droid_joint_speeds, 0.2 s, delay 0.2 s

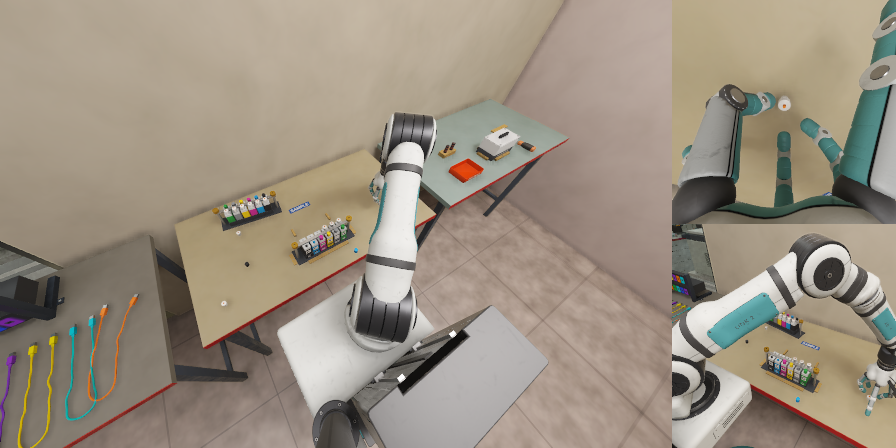R joints 44 53 83 0 44 -115, 506 -428 57, 0 0 -100, 32 95 0, 43, tips 0 -29 147, 113 -37 129, 17 24 146, -17 24 146, -113 -37 129. Torso joints 785. Base. Camera 4 145 861, 49 -31 -82, -53 -85 0

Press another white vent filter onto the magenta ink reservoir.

[-0.01, 0.07, -0.02, 0.00, -0.06, 0.01, 0.79, 0.000, 0.010, 0.000, 0.000, 0.000, 0.000, -0.005, -0.010, 0.000, 0.005, -0.010, 0.000, 0.000, 0.000, 0.000, 0.000, 0.000, 0.000, 0.00]
